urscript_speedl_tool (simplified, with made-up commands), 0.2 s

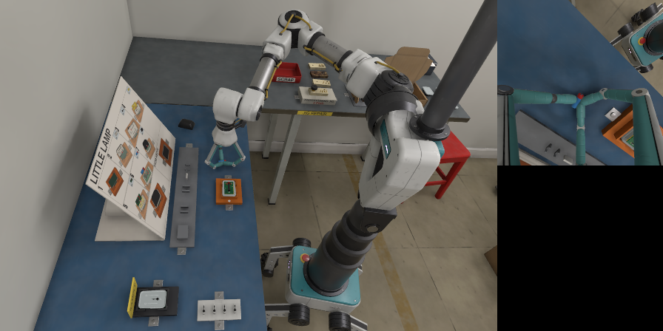R 6 883 769, 0 100 0, 25 0 -97, 4, tips 0 -13 167, 5 4 167, -4 4 168. Base. Camera 864, 9 74 66, 99 -12 0

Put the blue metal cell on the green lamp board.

speedl(in_tool([0.000, 0.000, -0.041, 0.00, 0.00, 0.00]), a=5)
rq_move(255)
set_thumb([0.000, 0.000, 0.000])
set_index([0.000, 0.000, 0.000])
set_middle([0.000, 0.000, 0.000])
set_base([0.000, 0.000, 0.00])
